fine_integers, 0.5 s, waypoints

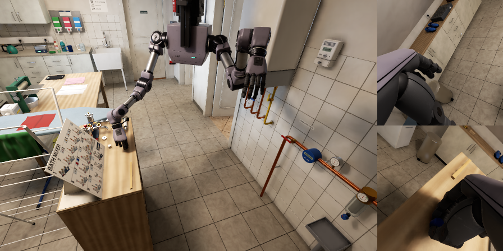R 585 -274 17, -1 0 -100, 71 71 0, 13, tips 16 31 124, 21 59 126, 5 59 126, -11 40 63, -27 38 57. L 593 425 530, 0 0 -100, -100 0 0, 96, tips 15 12 123, 26 -105 124, 5 -106 125, -16 -106 122, -40 -102 103. Base. Camera 1357 371 831, -80 -21 -57, -27 96 3
58489,-27443,1717,-12010,-28966,-3,1316,1563,3095,12448,2147,5881,12557,500,5940,12582,-1139,4035,6311,-2716,3790,5679,59255,42478,52980,-22215,22213,-1,9600,1504,1200,12308,2592,-10544,12443,500,-10620,12530,-1611,-10633,12168,-3972,-10202,10318,0,0,0

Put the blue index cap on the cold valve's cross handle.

57046,-31624,6644,-11971,-29001,4,23,1603,4214,12143,2148,5392,12364,500,5483,12410,-1143,4087,5858,-2718,3790,5385,59239,42445,52952,-22219,22208,-3,9600,1500,1194,12310,2592,-10540,12445,500,-10616,12531,-1612,-10632,12168,-3972,-10201,10319,18,-22,-4
